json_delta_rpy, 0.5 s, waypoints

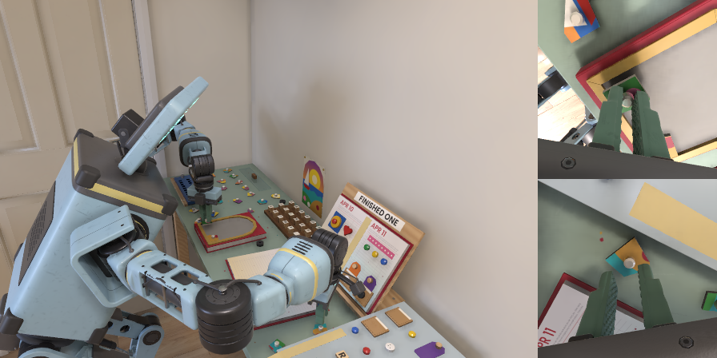R 501 -447 53, 0 0 -100, -78 -63 0, 21. L 374 123 59, 1 0 -100, 73 -69 0, 11. Base. Camera 63 -1037 769, 39 82 -42, 90 -43 1

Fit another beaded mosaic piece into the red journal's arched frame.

{"right": {"position": {"x": 0.1, "y": 0.0, "z": 0.0}}, "left": {"position": {"x": 0.3, "y": 1.0, "z": -12.3}, "grip": 0.07}}
